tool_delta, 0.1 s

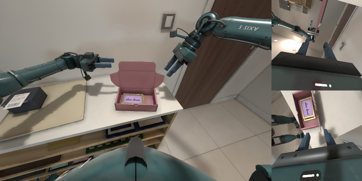R 160 244 402, -46 89 0, 5 2 100, 47. L -127 218 436, 100 0 -5, 4 5 100, 49. Base. Head 0 43. Camera 433, 0 68 73, 100 0 0

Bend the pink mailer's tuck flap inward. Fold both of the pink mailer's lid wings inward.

R494511533497500500476 L500496530500500502474 E501500
